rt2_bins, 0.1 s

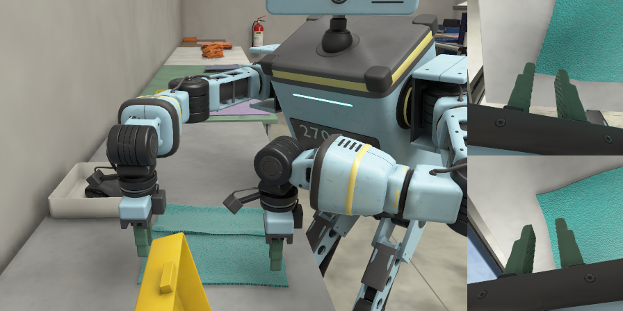R 638 -43 890, -6 -6 -100, -69 -72 9, 25. L 458 128 863, -6 -6 -100, -68 -73 9, 25. Base. Camera 998 606 1330, -63 -70 -34, -74 67 -1

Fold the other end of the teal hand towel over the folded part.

0 128 128 126 128 128 128 196 128 128 127 128 128 128 197 128 128 128
